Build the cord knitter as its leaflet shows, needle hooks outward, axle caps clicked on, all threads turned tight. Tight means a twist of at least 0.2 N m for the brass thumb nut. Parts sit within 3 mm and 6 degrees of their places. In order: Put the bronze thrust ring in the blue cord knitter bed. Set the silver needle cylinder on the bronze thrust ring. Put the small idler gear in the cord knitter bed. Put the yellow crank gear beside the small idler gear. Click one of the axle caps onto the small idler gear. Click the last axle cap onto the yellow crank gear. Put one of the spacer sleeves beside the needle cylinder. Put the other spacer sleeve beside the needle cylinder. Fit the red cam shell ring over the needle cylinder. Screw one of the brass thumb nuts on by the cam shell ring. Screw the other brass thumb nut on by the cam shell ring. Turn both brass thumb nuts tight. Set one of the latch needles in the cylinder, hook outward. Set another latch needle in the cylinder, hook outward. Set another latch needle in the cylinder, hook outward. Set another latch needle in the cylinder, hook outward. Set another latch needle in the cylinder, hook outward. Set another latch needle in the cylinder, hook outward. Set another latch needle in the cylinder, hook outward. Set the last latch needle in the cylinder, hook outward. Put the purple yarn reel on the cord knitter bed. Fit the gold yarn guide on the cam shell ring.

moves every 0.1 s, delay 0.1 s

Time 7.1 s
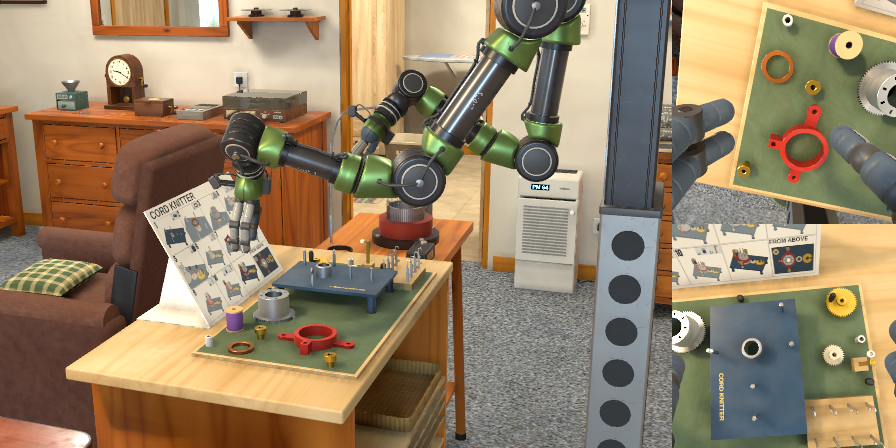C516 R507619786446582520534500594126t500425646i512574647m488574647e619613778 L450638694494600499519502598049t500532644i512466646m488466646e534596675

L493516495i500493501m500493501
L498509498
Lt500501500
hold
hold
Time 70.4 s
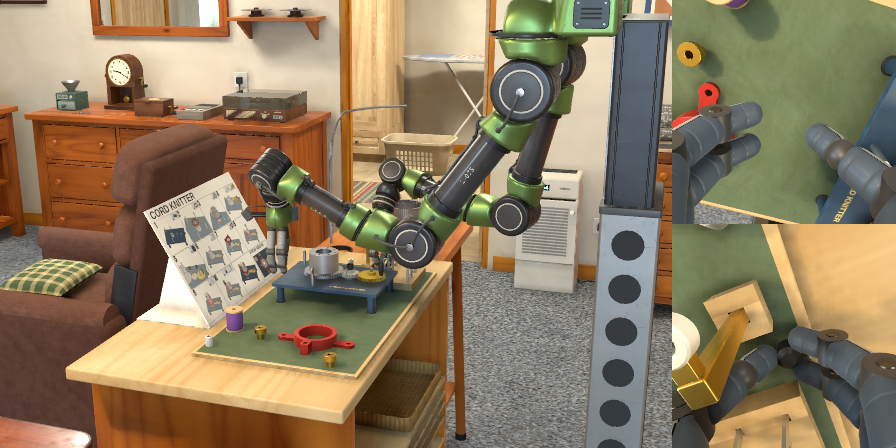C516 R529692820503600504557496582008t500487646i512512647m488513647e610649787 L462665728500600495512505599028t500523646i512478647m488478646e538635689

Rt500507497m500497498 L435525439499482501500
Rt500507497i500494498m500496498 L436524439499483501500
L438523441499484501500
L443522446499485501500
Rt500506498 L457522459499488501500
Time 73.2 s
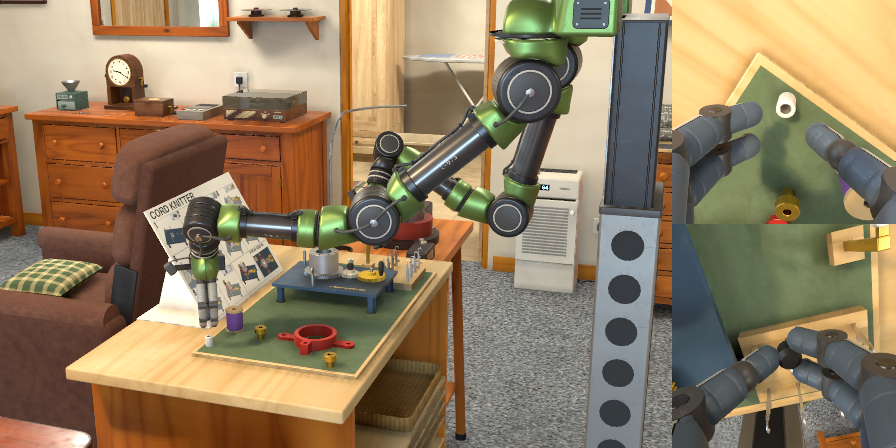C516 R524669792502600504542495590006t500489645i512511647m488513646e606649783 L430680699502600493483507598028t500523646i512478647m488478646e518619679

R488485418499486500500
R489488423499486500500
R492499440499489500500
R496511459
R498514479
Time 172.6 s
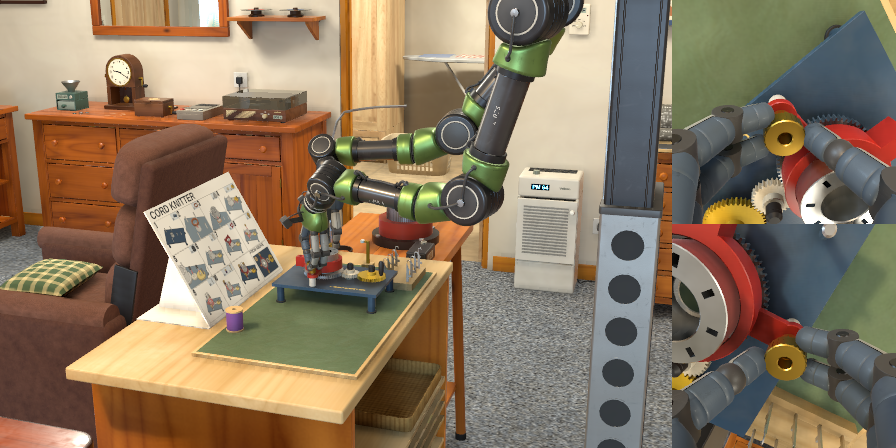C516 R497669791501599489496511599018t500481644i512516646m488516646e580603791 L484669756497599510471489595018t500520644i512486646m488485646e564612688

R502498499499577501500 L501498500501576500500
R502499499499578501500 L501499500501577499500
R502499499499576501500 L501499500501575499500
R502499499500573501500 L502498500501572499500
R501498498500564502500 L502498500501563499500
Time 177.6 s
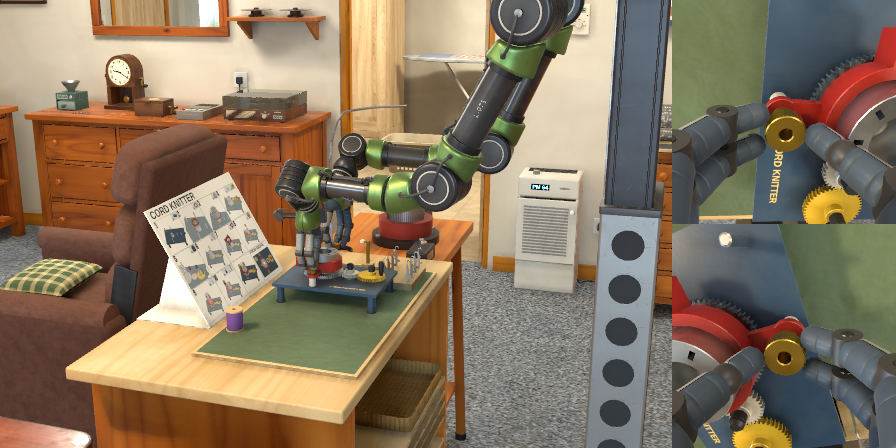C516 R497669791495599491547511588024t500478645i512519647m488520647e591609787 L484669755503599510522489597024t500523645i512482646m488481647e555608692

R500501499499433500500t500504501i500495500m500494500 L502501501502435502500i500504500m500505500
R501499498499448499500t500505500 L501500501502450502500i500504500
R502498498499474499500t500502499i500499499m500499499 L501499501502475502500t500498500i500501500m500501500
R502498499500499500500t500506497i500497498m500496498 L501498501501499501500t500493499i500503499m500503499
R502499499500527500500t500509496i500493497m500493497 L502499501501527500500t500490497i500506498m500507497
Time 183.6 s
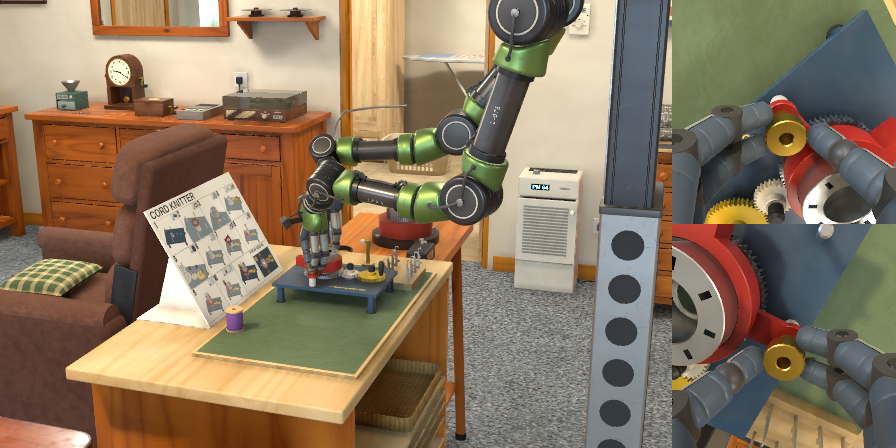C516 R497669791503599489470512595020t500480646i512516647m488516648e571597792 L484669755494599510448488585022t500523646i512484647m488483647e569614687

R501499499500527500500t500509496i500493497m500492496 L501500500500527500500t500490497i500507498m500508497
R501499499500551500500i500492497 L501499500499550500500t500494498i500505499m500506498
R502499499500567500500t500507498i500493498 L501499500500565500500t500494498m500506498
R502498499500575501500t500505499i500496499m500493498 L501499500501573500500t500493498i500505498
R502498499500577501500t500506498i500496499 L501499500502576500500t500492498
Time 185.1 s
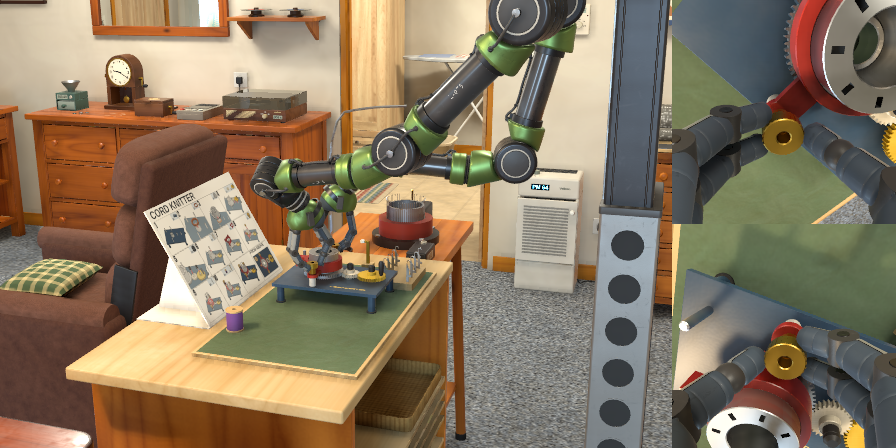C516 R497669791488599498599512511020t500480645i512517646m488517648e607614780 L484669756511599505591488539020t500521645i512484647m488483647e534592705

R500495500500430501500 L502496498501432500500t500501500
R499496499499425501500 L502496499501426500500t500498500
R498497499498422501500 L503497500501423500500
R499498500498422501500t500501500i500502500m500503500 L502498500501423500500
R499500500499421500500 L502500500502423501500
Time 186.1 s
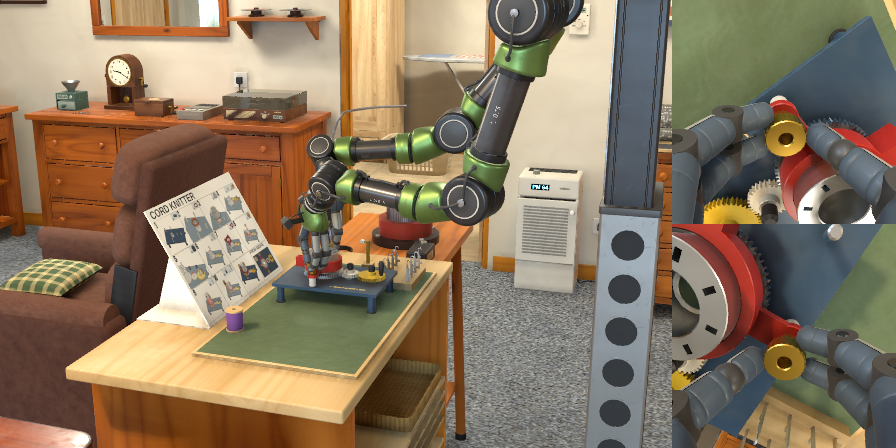C516 R497669791503599489470512595020t500479646i512517647m488517647e572597792 L484669755494599510448489585021t500523645i512485647m488484647e569613687

R501499499500540500500t500511497i500492497m500493497 L501500500500539500500t500489497i500505498m500507497
R501499499500560500500t500509497m500492497 L501499500500558500500t500491497i500506498
R502499499500572500500t500509497i500491497m500491497 L501499500500570500500t500491497i500507498m500508497
R502499499499576501500t500508497i500492497m500492497 L501499500501575500500
R502499499499578501500t500509496 L501499500501577499500
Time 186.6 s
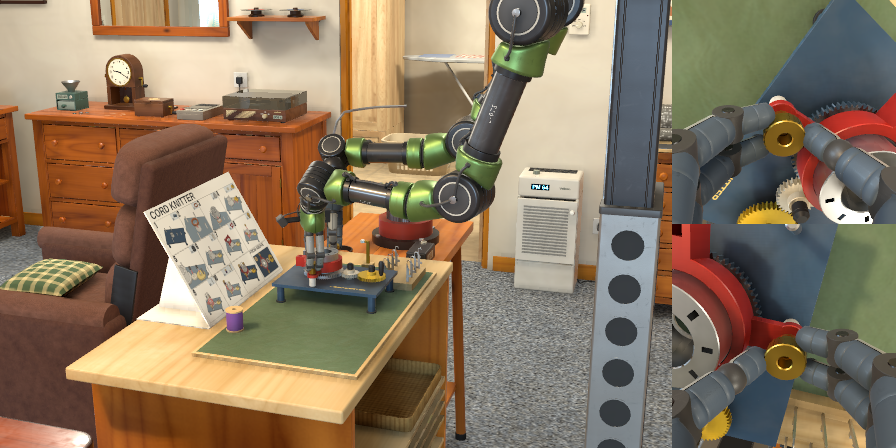C516 R497670791499599489515511598018t500481645i512516646m488516646e583605790 L484670756499599511489489599018t500520645i512486646m488484646e562611689

R502499499499577501500t500509497 L501498500501576499500t500494498i500504499m500505499
R501499499500575501500 L502498500501573499500t500493498
R501499499500570502500 L502498500501569499500t500494498
R501498499500558502500 L502498499501557498500t500492498
R500498499500544503500 L503498499500544498500t500494498
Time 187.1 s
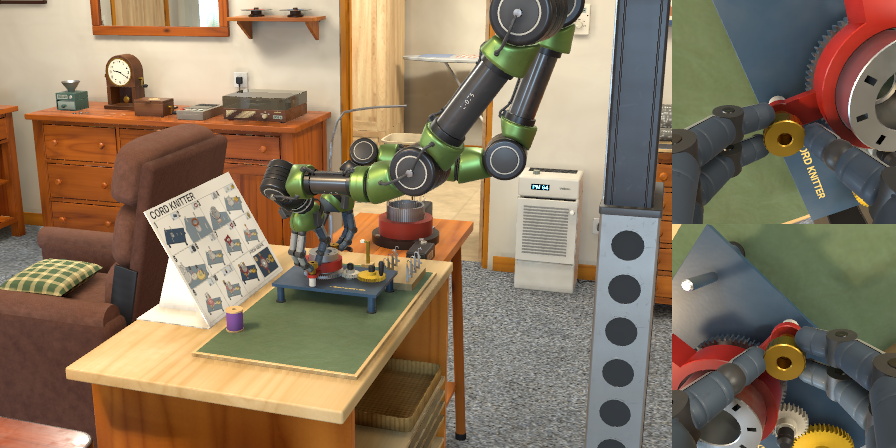C516 R497670791491599495591510539018t500481645i512516646m488516646e603613782 L484670756508599507576489564018t500520645i512486646m488484646e541599700

R500498499500527502500 L503498499500528499500
Rt500507498i500495499m500495499 Lt500493498i500505498m500506498
Lt500492498i500506498
Rt500508498i500493498m500493498 Lt500491497i500507497m500508497
Rt500509497i500491497m500491497 Li500508497
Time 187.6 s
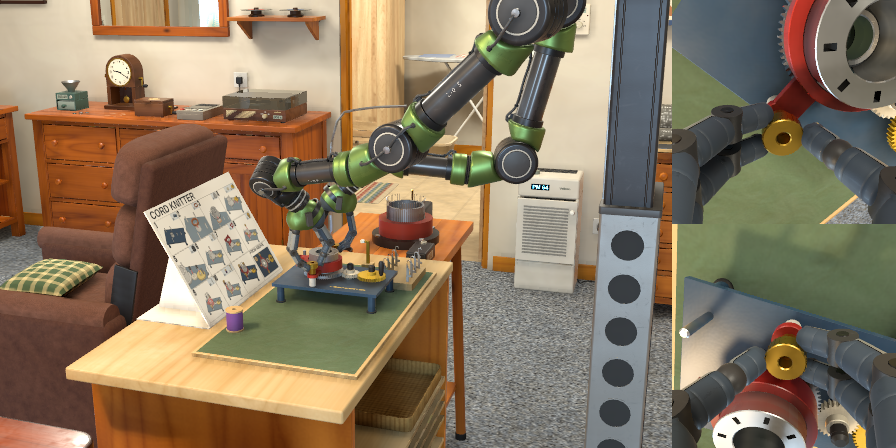C516 R497670791488599500599512501018t500482645i512517647m488517647e607615780 L484669756512599504595488528018t500519645i512485646m488483647e532590707

Rt500506498i500494498m500494498
R501499499500499500500t500504499i500495499m500495499 L502499498500498500500t500494498i500506498m500507498
R501499499500492500500t500501500i500498500m500498500 L502499498500491500500t500498499i500502499m500502499
R501499500500481500500t500499500i500501500m500501500 L502499498500480500500t500501500i500499500m500499500
R502498500500464500500t500498500i500502500m500502500 L502498498500463500500t500502500i500498500m500498500
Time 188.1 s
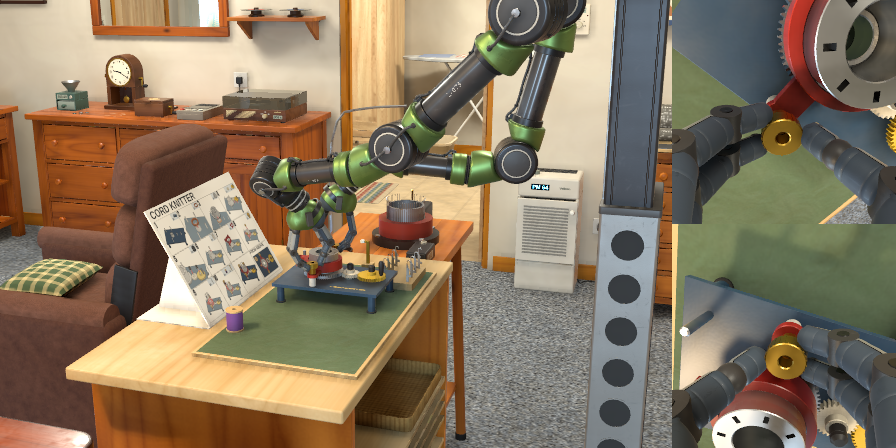C516 R497669791488599499599512504019t500481645i512517647m488517647e607615780 L484669756512599504594488531019t500519645i512484646m488483647e533590706

R501496500500448500500t500498500i500502500m500503500 L501496498500447500500t500502500i500498500
R501495499500435500500 L501496498500435500500m500499500
R500496499500427501500 L502496499501428500500
R499496500499423502500t500500499 L502496500501425500500
R499497500498422501500 L502497500502423500500
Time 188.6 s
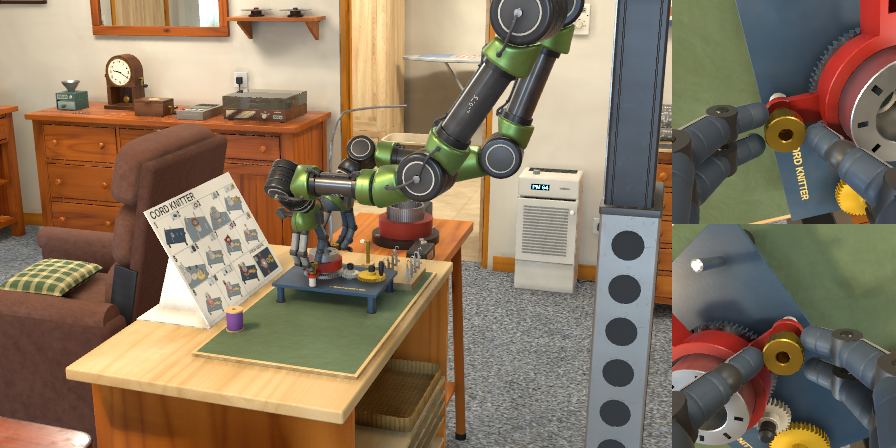C516 R497669791493599493571510569024t500478645i512519647m488520647e599612784 L484669756506599509550489586024t500522645i512482646m488481647e546603696

R498499500498421501500 L502499500501423500500
R499501500499422500500t500501501i500496500m500496500 L502501500502424501500t500501501i500502501m500503500
R500501499499433500500t500503501i500494500m500494500 L502501501502435501500i500504501m500506500
R501499498499448499500t500499500i500497499m500497499 L501500501502450502500i500502500m500502499
R502498498499474499500t500502499i500498499m500498499 L501499501502475502500t500495499i500503499m500503499
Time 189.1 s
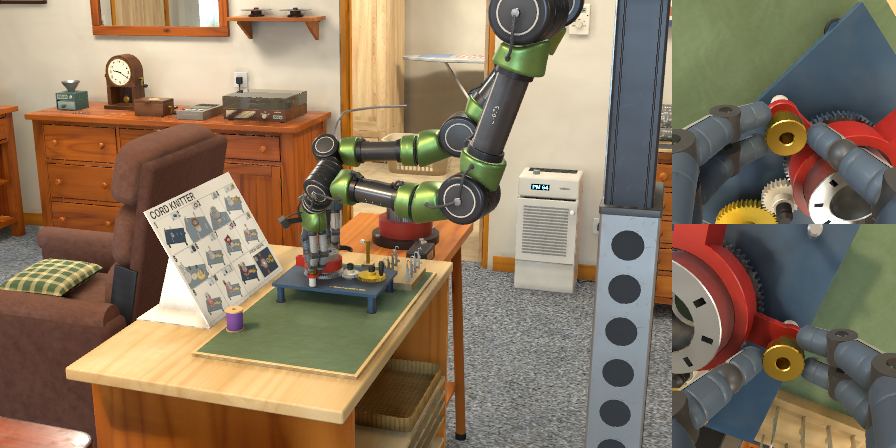C516 R497670791503599489475511596020t500479646i512516647m488517647e573598792 L484670755495599510452489587022t500523646i512484647m488484647e568613687

R502498498499499500500t500506498i500495498m500496498 L501499501501499501500t500491498i500505498m500506498
R502499499500528500500t500509497i500492497m500493497 L502499500500527500500t500490496i500506497m500508497
R502500499500551500500m500492497 L501499500500549500500t500494498i500505498m500507498
R502499500500567500500t500508497i500491497m500490497 L501499500500565500500t500493498i500506498m500507498
R502499499499575500500 L501499500501573500500
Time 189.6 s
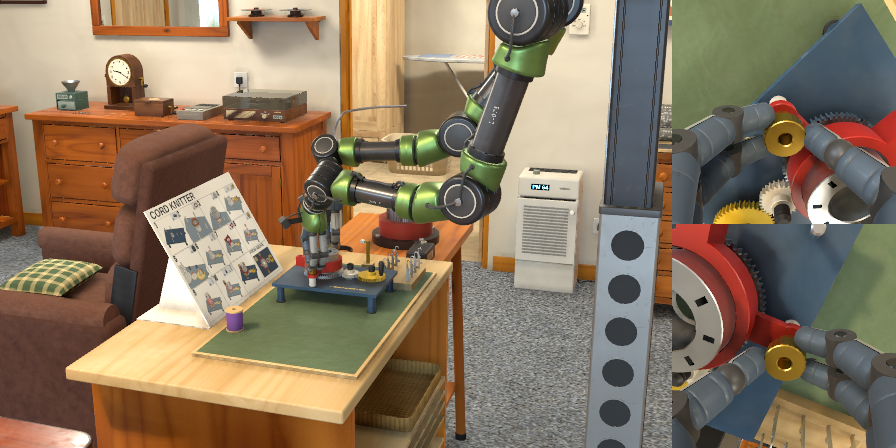C516 R497670791500599489505511599018t500481644i512515646m488516646e580603791 L484670756498599510480489597018t500520645i512486646m488485646e564612688

R502499499499578501500 L501499500502576500500
R502499498499578501500t500509497m500492497 L501499500502577499500
R502499498500576501500 L501498500501575499500t500491497
R502499498500573501500 L502498500501572499500i500506498m500507498
R501499498500565502500 L502498500501563499500
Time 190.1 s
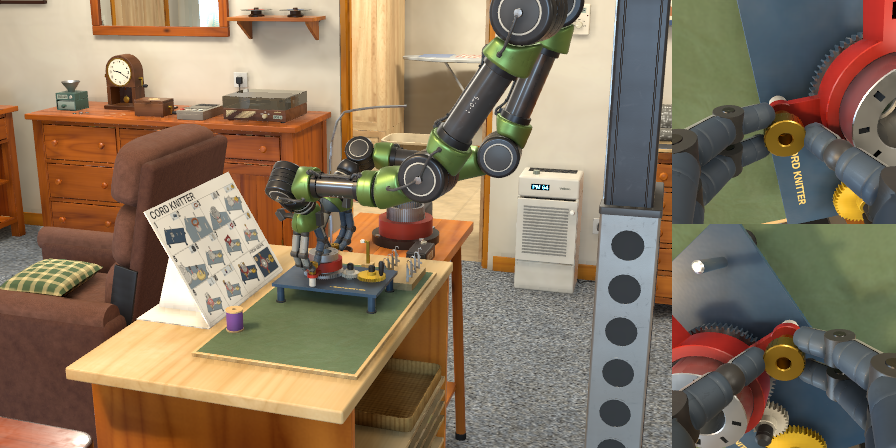C516 R497670791492599494582510556017t500481644i512515646m488516646e598612784 L484670756507599509564489576018t500520645i512486646m488485646e546603696

R501498498500552503500 L503498500500551499500t500490497i500507498
R500498498t500505499i500496499m500496499 L503498499500531499500t500495499i500503499m500504499
R500498498500508502500t500501500i500500501m500500501 L503498499500508499500t500501500i500501500m500501500
R501498499500483501500t500498500i500501500m500501500 L502498498500483499500t500502500i500499500m500499500
R501497499500461500500t500498500i500502500m500501500 L502497498500460500500t500503500i500499500m500498500
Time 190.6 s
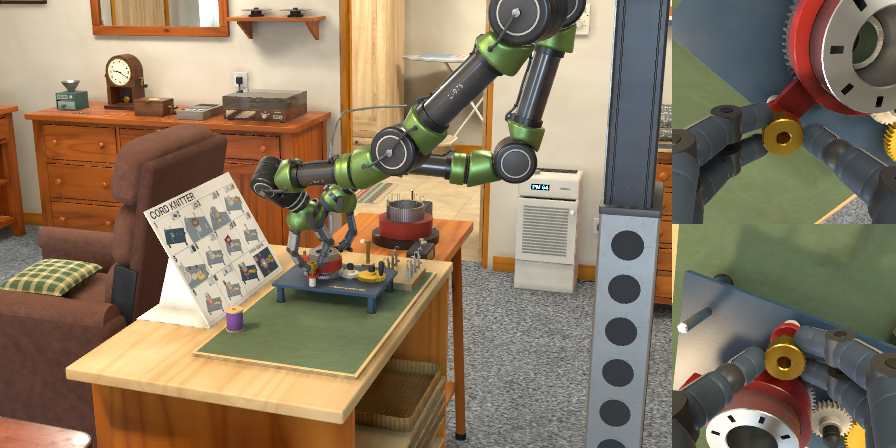C516 R497670791488599498599512512020t500480645i512516647m488517647e607614780 L484669756511599505592488538020t500521645i512484647m488483647e534592705

R500496499500444501500i500501499m500501499 L502496498500444500500i500499499m500499499
R500495500500433501500 L502496499500433500500
R499496500499426502500 L502496499501427500500t500499500
R499496500499423501500 L502497500501424500500t500498500
R498498500499421501500 L502498500502423501500
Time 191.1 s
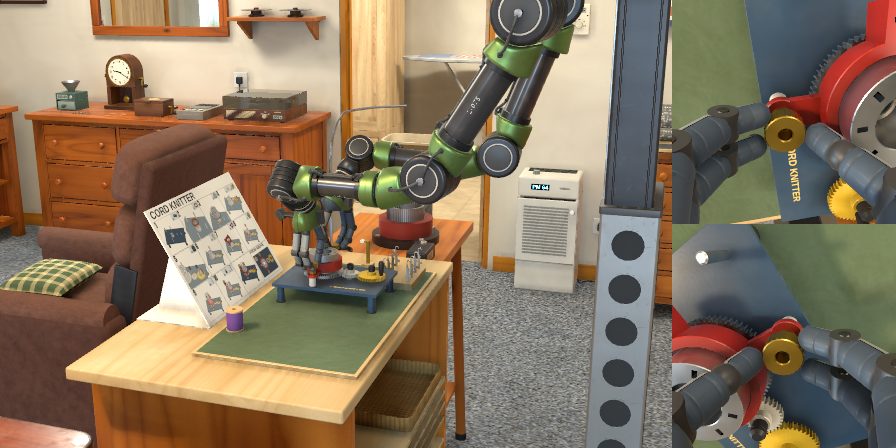C516 R497669791494599491557511581023t500478645i512518647m488518646e594610786 L484669755504599510534489594023t500522645i512483646m488482646e552607693

R499499500499421501500 L502500500502423501500
R499501499499425500500t500503501i500499500m500496501 L502501500502427501500t500501500i500503500m500504500
R500500498499438499500i500501500 L501500500502440501500i500503500
R501499498499458499500t500499500i500500501m500499500 L501499501502459502500i500503501m500504500
R502498499499484499500t500503498i500497499m500498498 L501498501502485502500t500496499i500499500m500500499
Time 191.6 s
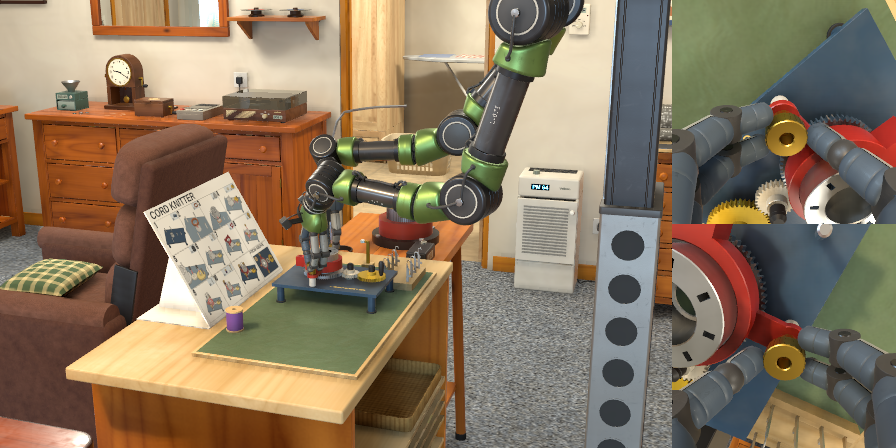C516 R497670791503599489471512595021t500479646i512518647m488516647e572597792 L484670755495599510449489585021t500523645i512485646m488484647e568613687

R501499499499510500500t500507497i500493498m500495497 L501499501501510501500t500492498i500502499m500503498
R501500499500537500500t500509497i500491497m500493497 L501500500500537500500i500503498m500504498
R501500499500558500500t500505498i500494498m500494498 L501500500500557500500
R502499499500571500500t500504499m500495499 L501499500500569500500m500504499
R502499499500577500500t500505498m500495498 L501499500501575500500t500494498i500504499m500505499
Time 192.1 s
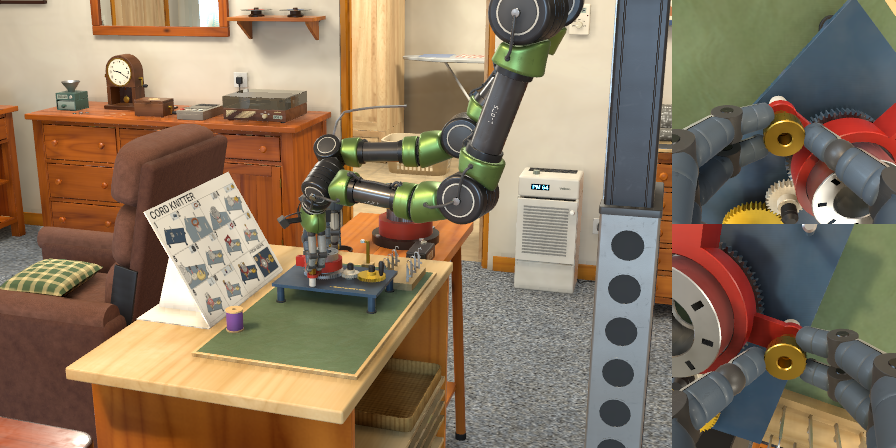C516 R497670791500599489503511599018t500481644i512516646m488516646e577601791 L484670756497599511478489597018t500520645i512485646m488484646e565612688

R502499499500579501500t500507498i500494498m500494498 L501499500501576499500t500492498
R501499499500578501500t500508498 L501499500501576499500t500492497i500505498m500505498
R501499499500575502500m500494498 L501498500501573499500t500491497m500506498
R501499499500571502500i500493498m500493498 L502498500501570499500t500491497i500506498m500507498
R501499499500560503500 L502498499501559499500
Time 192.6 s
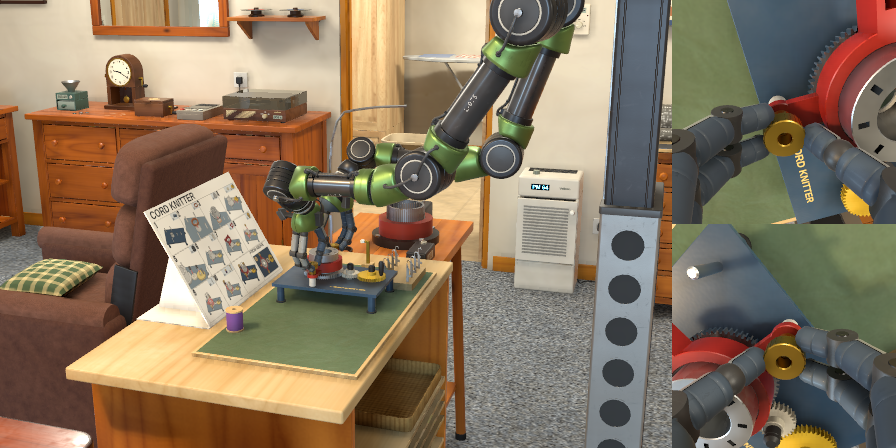C516 R497670791492600495586510550018t500481644i512516646m488516646e599612784 L484670756507599508569489571018t500520644i512485645m488485646e545602697

R500498499500547503500 L502498499500546499500
R500498499500530503500 L502498499500529499500
Rt500507498i500495498m500495498
Rt500505499i500496499m500496499
hold
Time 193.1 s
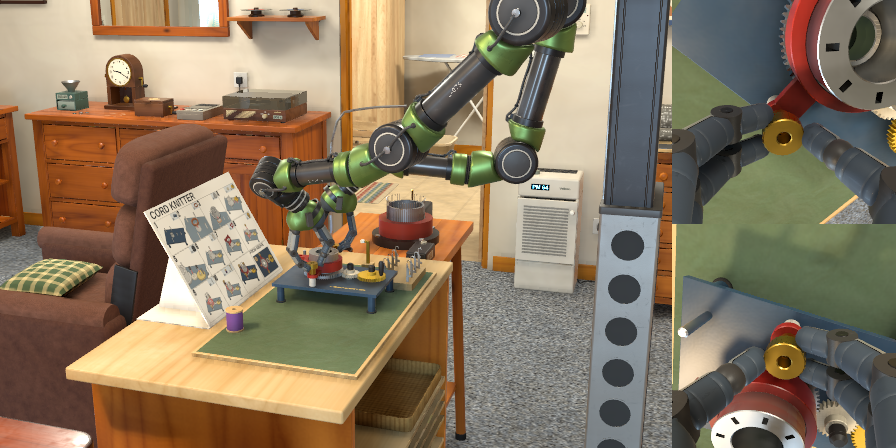C516 R497670791488599499599512501018t500481645i512516646m488516646e607615780 L484670756512599504595488528018t500519644i512485646m488484646e532590707

hold
Rt500505498i500495498
R501499499500499500500t500504499 L502499499500499500500t500493498i500506498m500506498
R501499499500492500500t500501499i500498499m500498499 L502499499500492500500t500497499i500502499m500502499
R501499500500482500500t500499500i500501500m500501500 L502499499500482500500t500501500i500499500m500499500
R501498500500466500500t500498500i500502500m500502500 L502497498500465500500t500502500i500498500m500498500
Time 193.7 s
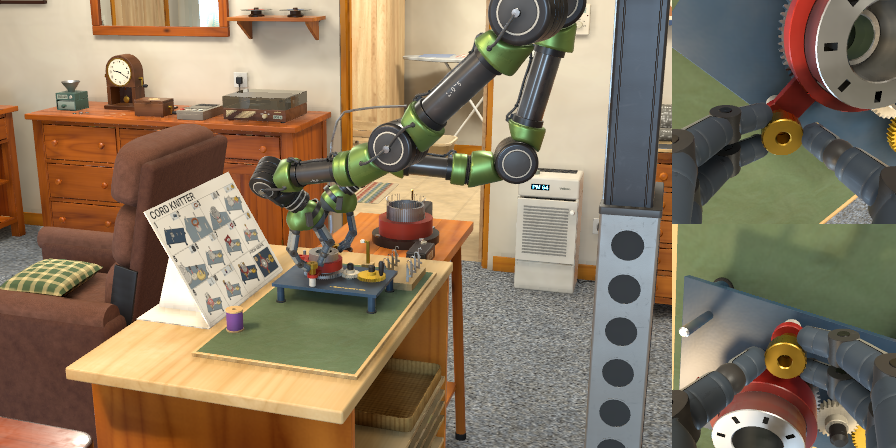C516 R497670791488599499599512507020t500480645i512518647m488517646e607614780 L484670756512599504594488533019t500520645i512484646m488483646e533591706

R501496500500451500500t500498500i500502500m500503500 L502496498500451500500m500499500
R500496500500438500500m500502500 L502495498500438500500
R500496500500430501500 L502496499501430500500
R499496500499425501500 L502497500501426500500
R499497500499422501500 L502498500501424500500
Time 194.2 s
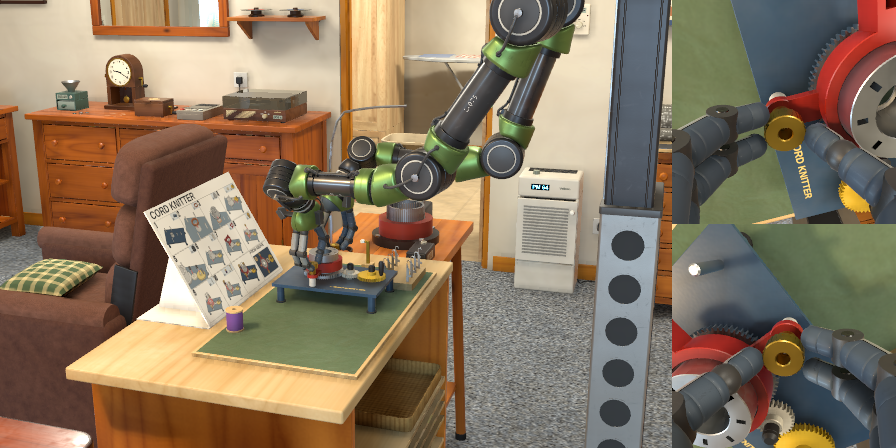C516 R497669791493599492567511574024t500478645i512519647m488519647e596611785 L484669756505599510544489589023t500522645i512482646m488482646e549605694

R499498499499421501500 L502499500501424501500
R499501499499421501500t500499501i500499500m500499500 L502501500501424501500t500502501i500499501
R500501499498430500500t500503501i500495500m500495500 L502501500502432501500i500503501m500504500
R501500498498445499500 L501500501503446502500
R502498498499469499500t500505500i500495500m500495500 L501499501503469502500t500499500i500501500m500499500
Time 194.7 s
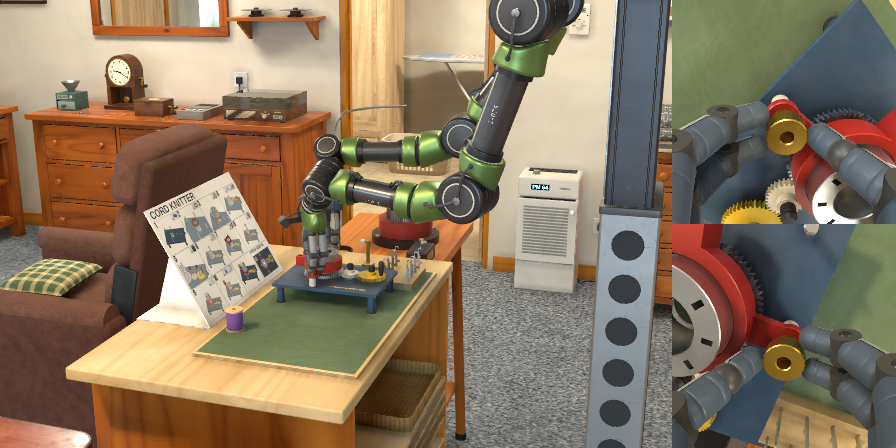C516 R497670791501599489483511598021t500479646i512517647m488517647e577601791 L484670755496599509460490591023t500524646i512483647m488484646e565612688

R502498499500494499500t500502499i500499499m500498499 L501499501502494501500t500495499i500502499m500502499
R502499499500522500500t500506498i500495498m500495498 L501499500500521500500t500491498i500505498m500505498
R502500499500546500500t500510496i500492497m500492497 L501500500499546500500t500489496i500508497m500509497
R502499500500564500500i500491497m500491496 L501499500500563500500
R502499499500574500500t500510496i500491497m500490496 L501499500501572500500t500490497i500507498m500508498
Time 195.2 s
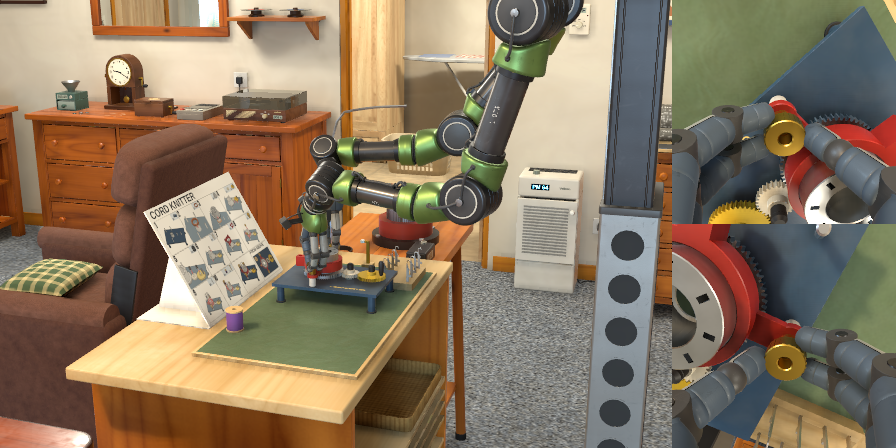C516 R497670791501599489492511599018t500481645i512516646m488517647e575600792 L484670756497599510468489594018t500520645i512485646m488485646e567613687

R502499499499577501500 L501498500502576500500m500507498
R502498499499579501500m500491497 L501498500502577500500
R502498499499577502500 L501498500501575499500
R502499499500574501500 L501498500501572499500
R501498498500567502500 L502498500500566499500
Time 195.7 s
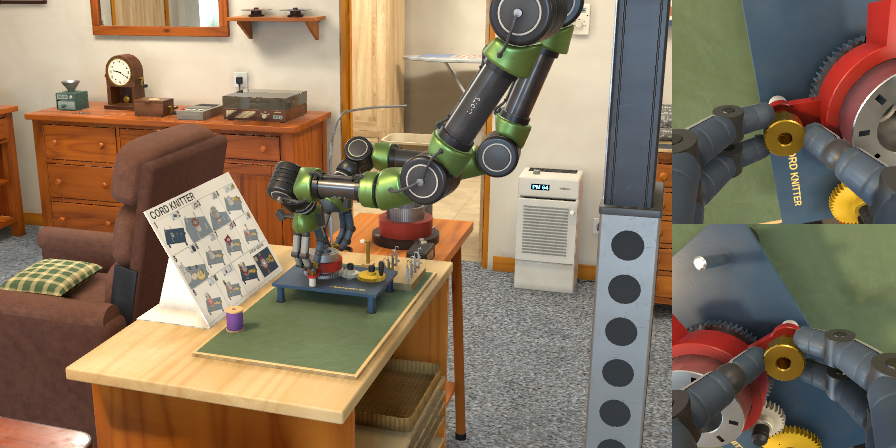C516 R497670791492599493580510559017t500481645i512515646m488516646e598612785 L484670756506599509561489579017t500520645i512486646m488485646e548604695

R500498498500555502500 L502498500501554499500
R500498498500540503500 L502498500501540499500
Li500509497m500504499
R500498499501512502500 L502498500500512500500
hold
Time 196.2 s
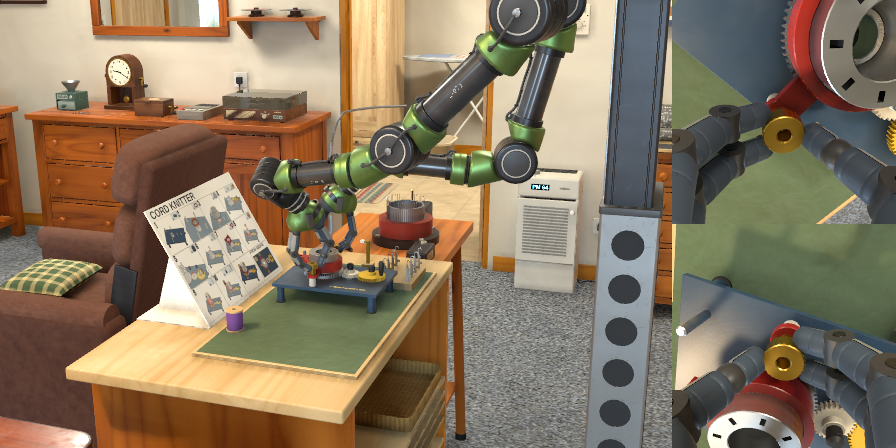C516 R497670791488599499599512503017t500481645i512514646m488516646e607614780 L484670755512599504594487531017t500519645i512483647m488487646e533591706

Li500511496
hold
R500498499500500500500
hold
hold
hold
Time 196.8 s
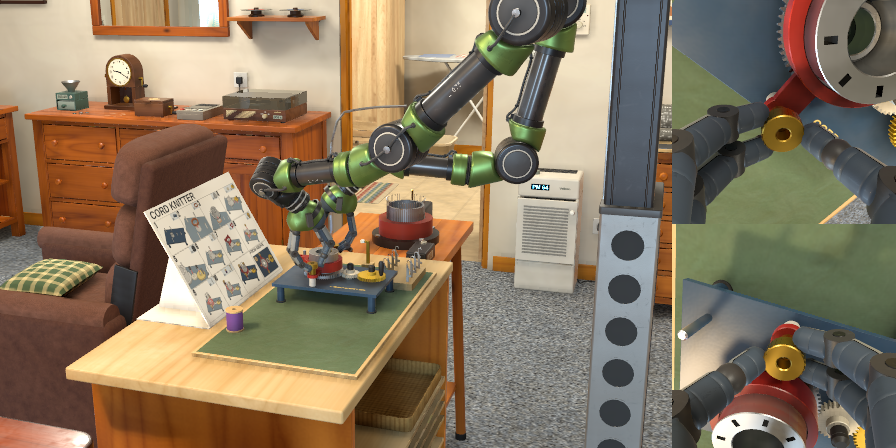C516 R497670791488599500599512501017t500481645i512514646m488516646e607615780 L484670755512599503595488528017t500519645i512482647m488487646e532590706

Rt500506498i500496498m500495498 Lt500495498i500508498m500502499
Rt500501500i500499500m500499500 Lt500499500i500501500m500501500
Rt500499500i500501500m500501500 Lt500501500i500499500m500499500
Rt500497500i500502500m500502500 Lt500503500i500498500m500497500
Ri500502500 Lt500504500i500497500m500496500
Lt500506500i500494500m500491500
Rt500501500 Lt500504500m500490500
Li500497499m500492500
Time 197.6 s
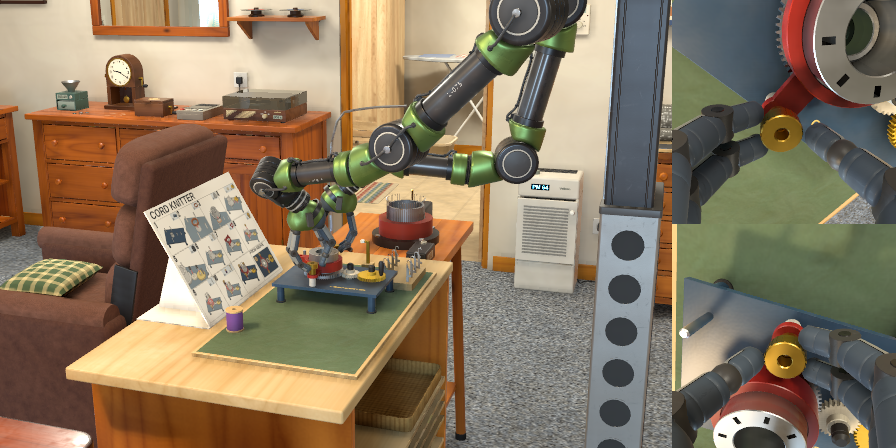C516 R497670791488599500599512501023t500478645i512518647m488519646e607615780 L484670756512599504595488528029t500524645i512477647m488480646e532590707

Ri500499499 Lm500497500
hold
R501499499500497500500 L501499500500497500500t500499500i500501500m500501500
R501499500500489500500 L501499500500489500500t500495499i500505499m500504499
R501499500500476500500 L501499500500476500500t500500501i500501500m500501500
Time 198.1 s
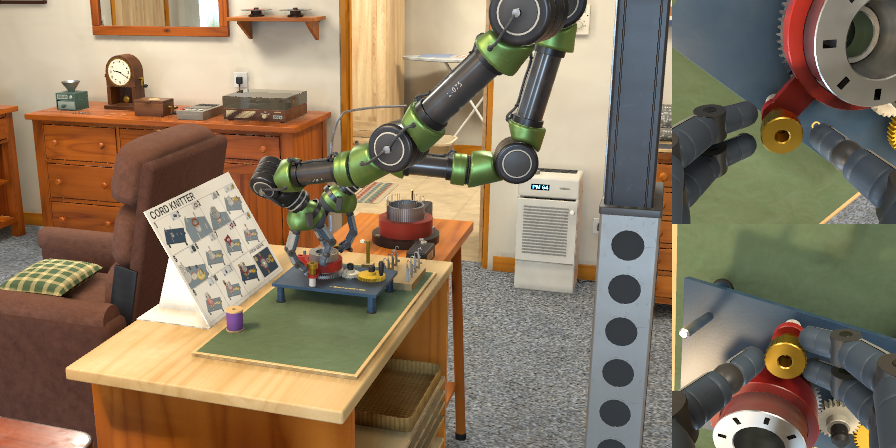C516 R497670791488599500599512503022t500479645i512518646m488519646e607614780 L484670756512599504594488531031t500524645i512476646m488476646e533590706

R501498500500460500500 L501497499500459500500t500496499i500503499m500503499
R501496500500446500500 L502496499500445500500t500486495i500511497m500511497
R500496500500433500500 L502496498500433500500t500499500i500500501m500500501
R500496500500425501500 L502496499501426500500t500492498i500506499m500505499
R499496500499420501500 L502497499501421500500t500494498i500503499
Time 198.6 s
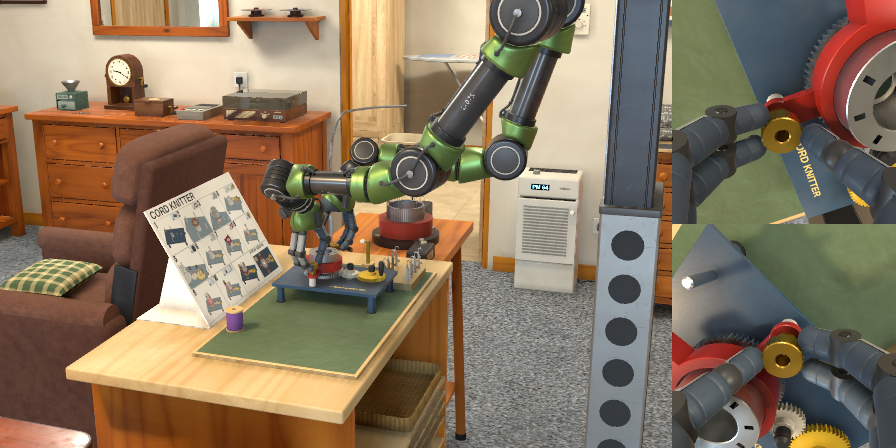C516 R497669791492599494581510558023t500478645i512518646m488519646e602613783 L484669756507599508561489578022t500520644i512481645m488481645e543601698

R499497499498419501500 L502498499502419500500t500503501i500498501m500498501
R499498499498421501500t500502499 L502499499502421501500t500504502i500496502
R500500499498425500500 L501501499501425501500t500504502i500495502
R501500499499434500500 L501501500502435502500i500498501
R501500498499448499500 L501500501502448502500
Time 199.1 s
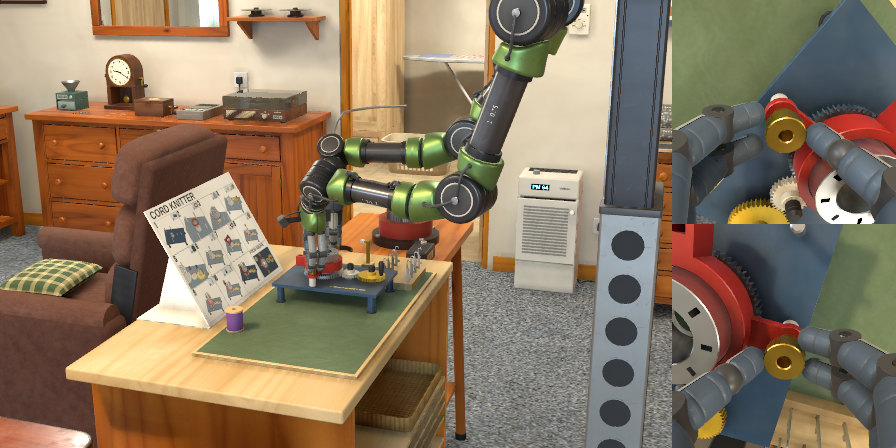C516 R497670791501599489483511598022t500479645i512517646m488519646e575600792 L484670755496599510456490589027t500523646i512479647m488479646e567613687

R502499499499464499500t500498501i500497501m500495500 L501499502502464502500t500494500i500506500m500504500
hold
R502498499500490500500i500501500m500501500 L501499501t500494499i500506499m500505500
Rt500510496i500493497m500493497 L502500500500497500500t500500499i500504499m500505500
Rt500521491i500485493m500485493 Lt500493498i500506498m500504499
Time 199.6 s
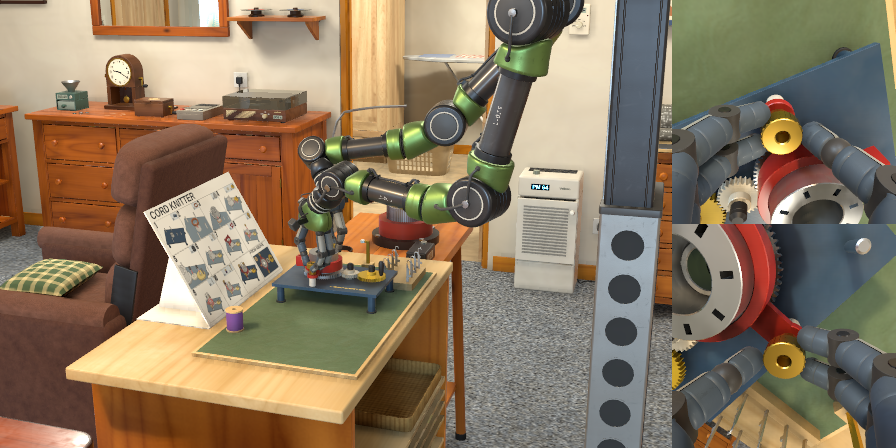C516 R497670791505599489453512588022t500478645i512517647m488517647e567594792 L484670756491599509431487571020t500519646i512483647m488482647e571614687

R501499499500500500500t500527486i500478490m500478490 Lt500482492i500514494m500512495
Rt500524488 L501499500t500472486i500521491m500519491
Ri500478491 Lt500471484i500522490m500520490
R501498500500510500500i500479491 L502499499500510500500m500520491
R501498500500528500500 L502499499499527500500
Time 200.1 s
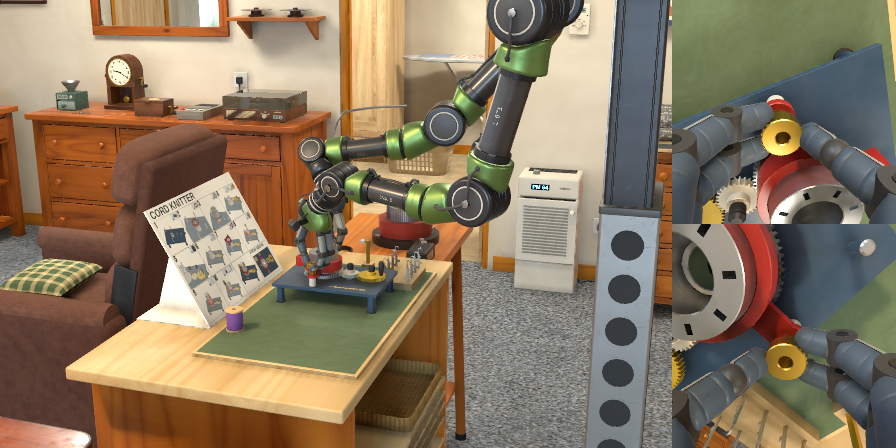C516 R497670791506599489454512588016t500483643i512515646m488515645e567594792 L484670756492599509431488572015t500517645i512485646m488485646e571614687

R501498500500545500500 L502499499500545500500t500472486
R501498500500557500500 L502498499500558500500
R501498500499563500500 L502498499501564500500
R501498500499566501500 L502498499502567500500
R503498499498559501500i500483492m500478491 L502498499502559500500
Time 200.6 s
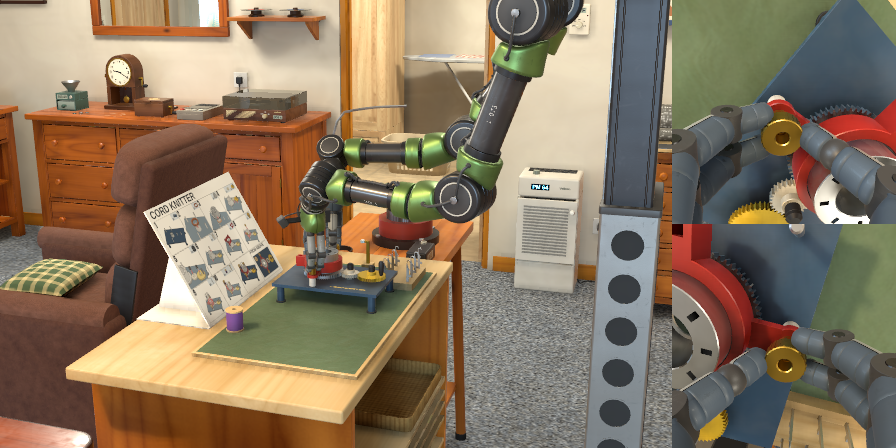C516 R496670791498599489519511597015t500482643i512512645m488517646e584605790 L484670756500599510491490599015t500517645i512484646m488487645e561611689

R503497499499541501500 L500497499503541501500i500524490m500516493
hold
R503498498499509500500i500487493m500476489 Li500526489m500512495
L498497499501504500500
hold
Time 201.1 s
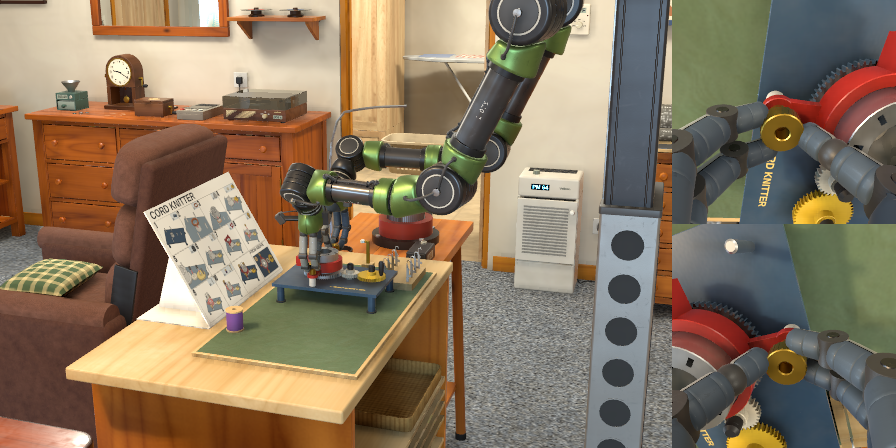C516 R496670791493599490551512585014t500483643i512510645m488518646e592609787 L485670756503599512525488596014t500517645i512482647m488489645e555608691

hold
hold
R505498497500518500500 L497498500501519501500
R506498496500536500500 L496498501501536501500
R506499496500551500500t500524489i500488495m500474489 L496498501501551501500
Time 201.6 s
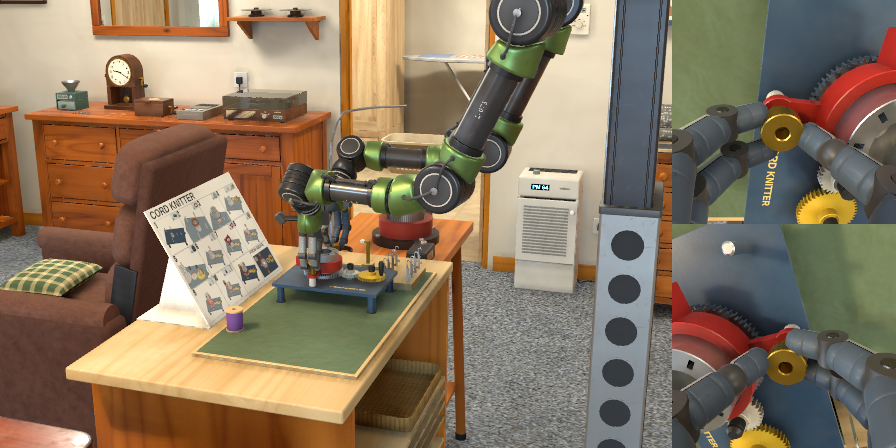C516 R496670792492599491562512578014t500483643i512509644m488518646e595611786 L485670756505599510537488592014t500516645i512482647m488490645e552607693

R505499495499555500500t500524488i500486493m500477490 L496497502501555500500
R504498495498542501500 L497497502502543500500t500474487i500525490m500512494
Rt500524488m500474489
Ri500497499m500471488 Lt500478488i500529488m500508495
Lt500479489i500529489m500506496
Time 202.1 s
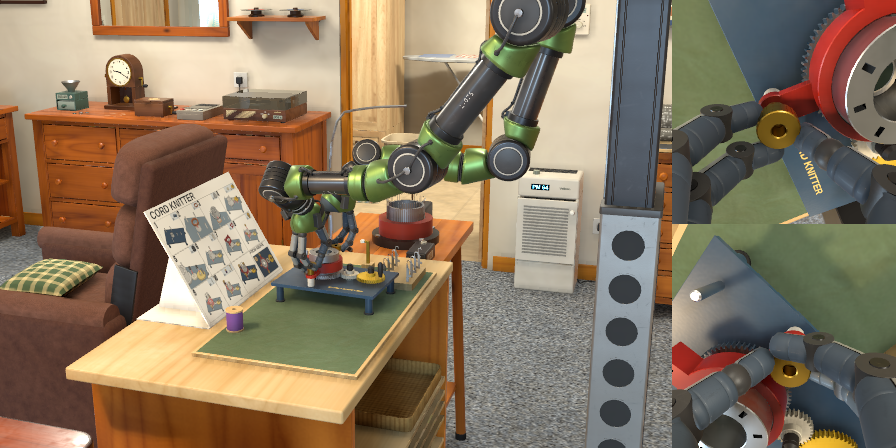C516 R497670791489599495591512540007t500486643i512498639m488521647e603613782 L485670755509599507576488564010t500513644i512478647m488494643e541599699

R502499497500502500500t500522489i500503503m500468486 L498496504501503500500t500480490i500528489m500505497
hold
R502500497 Li500529489
Rt500522489m500466485
Rt500517492i500502501m500474490 Lt500485493i500522492m500504498
Rt500506498i500501501m500490498 Lt500495498i500508498m500501499
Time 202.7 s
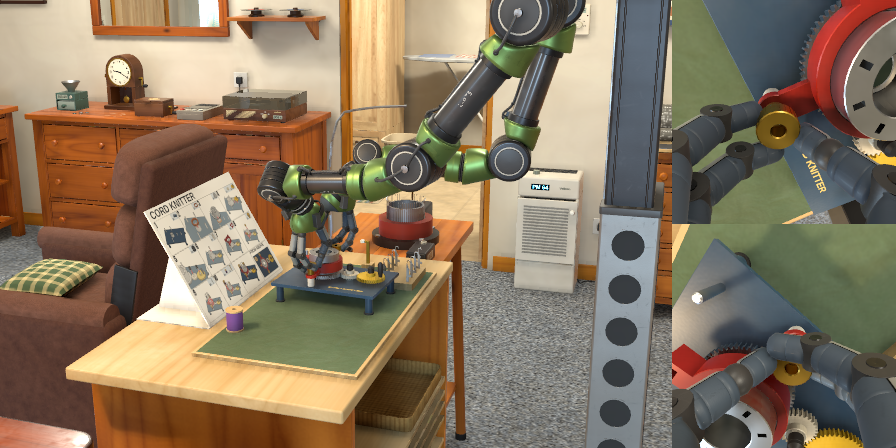C516 R496669791489599496592512538007t500487643i512499640m488522648e604614782 L485670755510599507577488563011t500513644i512478647m488493643e540599700

Rt500499500i500501500m500501500 Lt500501500i500499500m500499500
Rt500498500i500502500m500502500 Lt500502500i500499500m500498500
Rt500497499i500504500m500502499 Lt500503500i500498500m500497500
Rt500496500i500506501m500503499 Lt500504500i500497500m500496500
Rt500491501i500522505m500504499 Lt500508501i500495499m500485501
Rt500493502i500529507 Lt500508501i500497499m500481502
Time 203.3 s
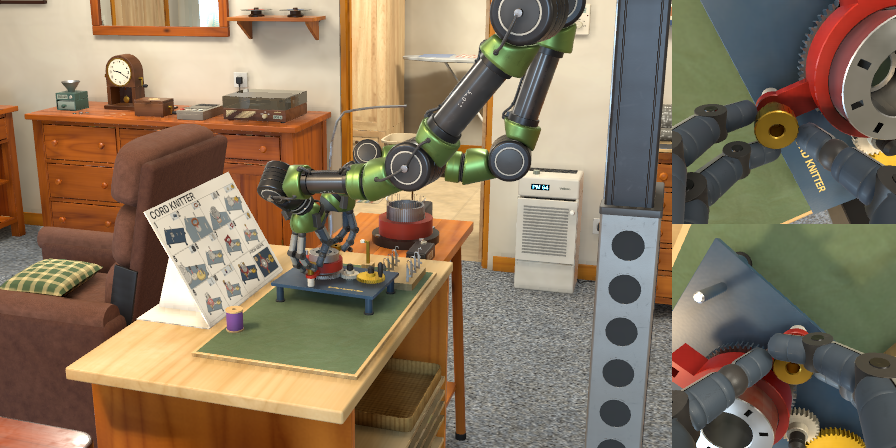C516 R496669791488599496592513538013t500483643i512500639m488526647e604614782 L485670755510599507577488562017t500517644i512474648m488491644e540598700

Rt500494502i500534508m500500499 Lt500506501i500501499m500480503
Ri500534508m500497500 Lt500504501i500503500m500485502
Rt500498501i500531505 Li500503500m500497501
Ri500502501 Lm500504500
Ri500490499 Lt500503501m500506500
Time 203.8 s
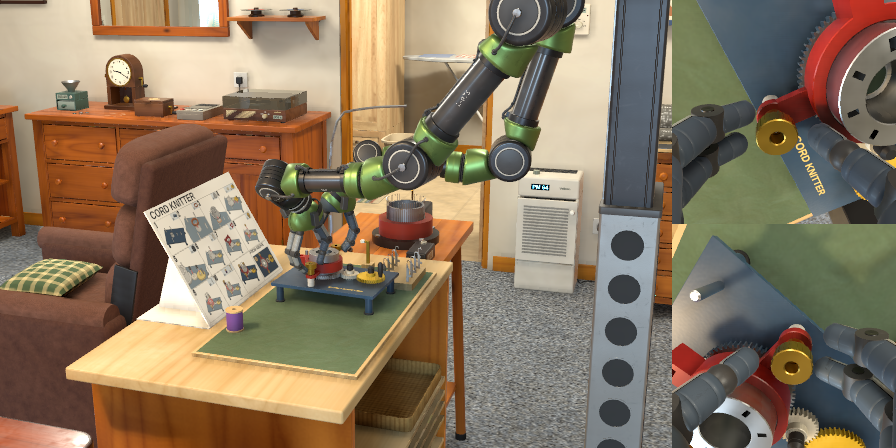C516 R497670790489599495592512538041t500475645i512539648m488526647e604614782 L484670756510599508578488562036t500525645i512474647m488470647e539598700

Ri500486499
hold
hold
Lt500501500
R501498500 L501498499
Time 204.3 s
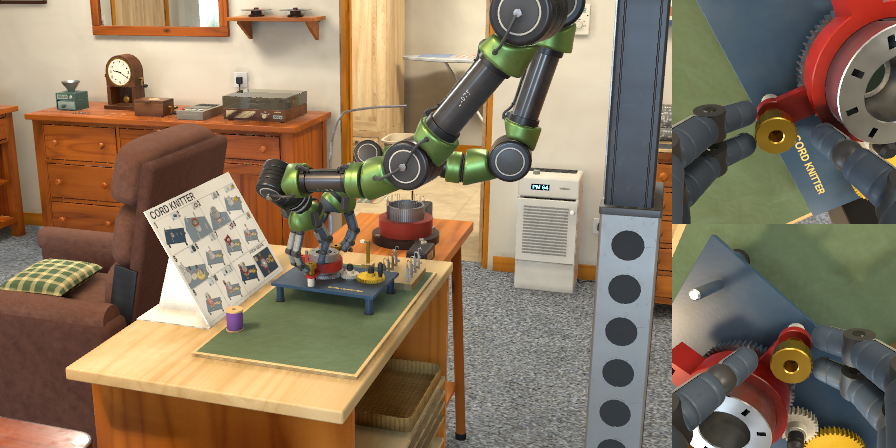C516 R497670790489599495592512538034t500474645i512526647m488525647e604614782 L484669756510599508578487562035t500527646i512474647m488475647e539598700

R501490500 L501490499
R504481501t500504500i500496500m500495500 L499481498500498500500t500505500i500496500m500496500
R516479507501500497500t500505500i500490500m500494500 L491475491499490501500t500508500i500492500m500491500
R532483515502499494500t500505500i500495500m500494500 L480476481498478502500i500492500
R550492525503497490500t500505500i500495500m500494500 L465487467497463503500
R563500533504496488500t500505500i500496500m500495500 L453500457496450503500
